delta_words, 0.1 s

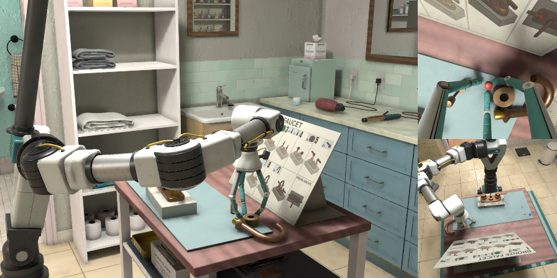R 108 560 1288, 0 100 0, 20 0 -98, 28, tips 0 -21 200, 18 10 199, -18 10 199. Base. Camera 581, 0 25 97, 100 1 0

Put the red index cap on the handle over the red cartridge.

R right 0 close 3t500504500i498499500m502499500
